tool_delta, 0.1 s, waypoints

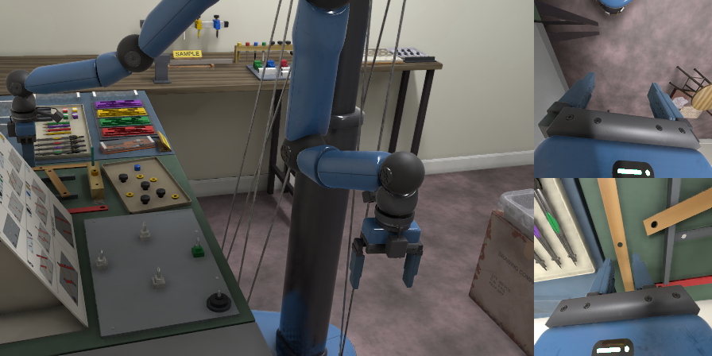R -611 772 1542, 0 100 0, 33 0 -95, 34. L 265 666 930, 0 100 0, 99 0 14, 94. Base. Camera 1604, 3 45 89, 100 -7 0

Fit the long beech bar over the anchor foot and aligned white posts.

R500500520500500500500 L500500500 B500501500
